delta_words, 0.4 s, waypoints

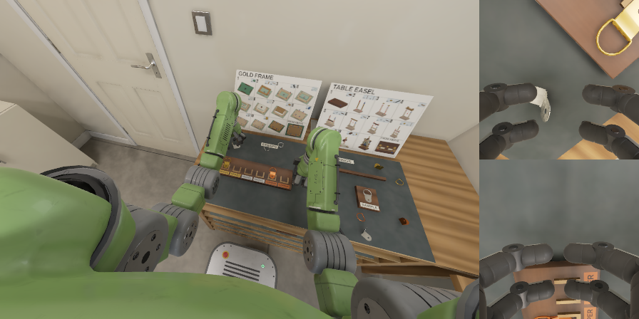R 258 629 322, 0 100 0, -29 0 -96, 8, tips 18 -12 130, 18 12 130, -18 12 131, -18 -12 131. L -41 630 511, -1 100 0, -89 0 -46, 36, tips 18 26 130, 18 -26 130, -18 -26 130, -18 26 130. Base. Camera 1505, 0 83 56, 100 0 0

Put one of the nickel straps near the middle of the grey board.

R right 0t500500500i500500500m500500501r500500500 L right 3 away 13 ccw 43 open 1t500500500i500500500m500500500r500501500 B500500500
